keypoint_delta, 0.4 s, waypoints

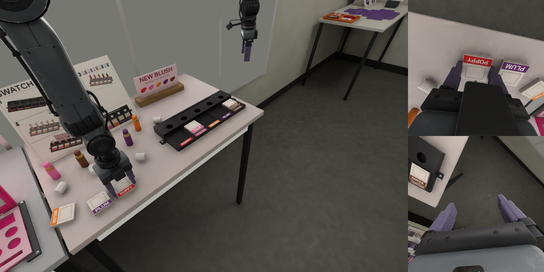R 193 418 1064, 0 100 0, 3 0 100, 94. L -296 582 408, 0 100 0, -73 0 -69, 59. Base. Camera 598, -3 67 74, 100 4 0

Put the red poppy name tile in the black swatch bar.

R500500500 L503481504507500508492500493 B500500500
